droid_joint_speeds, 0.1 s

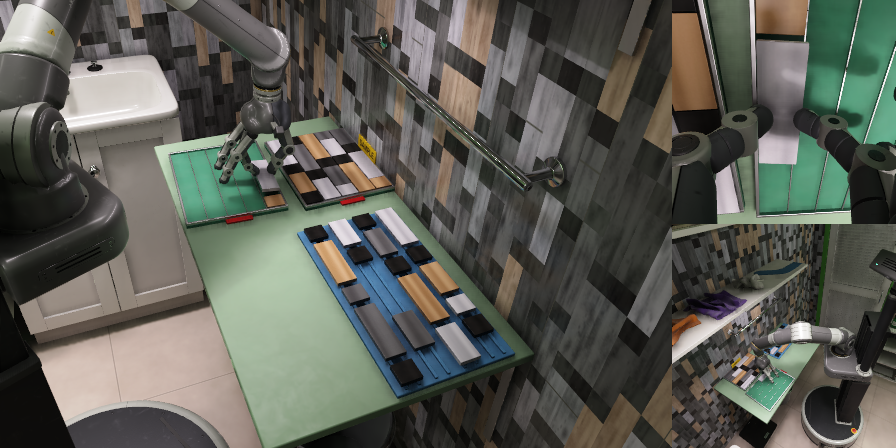R joints -45 55 -48 101 36 64 160, 586 104 57, -8 4 -100, -89 44 9, 17, tips 0 -22 176, 30 98 176, 0 19 178, -30 98 176. Torso joints 824. Base. Camera -162 -827 818, 58 53 -62, 70 -72 3

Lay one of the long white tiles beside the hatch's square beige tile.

[0.04, 0.17, 0.05, -0.14, -0.03, 0.07, 0.06, 0.99, 0.000, 0.000, 0.000, 0.000, 0.000, 0.000, 0.000, 0.000, 0.000, 0.000, 0.000, 0.000, -0.001, 0.000, 0.000, 0.00]
